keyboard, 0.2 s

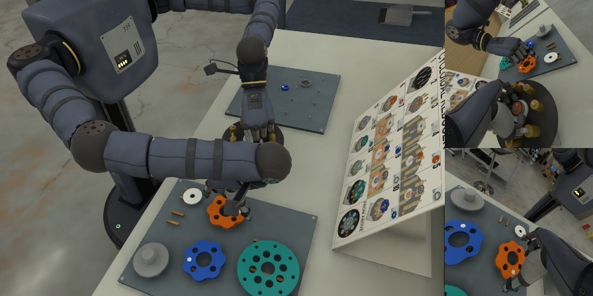R -55 666 442, 0 100 0, -83 0 56, 68, tips 16 -10 123, 15 104 124, 6 43 74, -10 40 66, -22 39 59. L 14 645 619, 1 100 0, -1 0 100, 17, tips 17 -24 107, 18 -68 108, 6 -44 65, -10 -43 58, -22 -41 52. Base. Camera 707, -7 73 68, 100 9 0

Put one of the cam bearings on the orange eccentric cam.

R> f13 w1 x1 L> z3 thumb 0 4 0 index 0 -3 0 middle 0 0 1
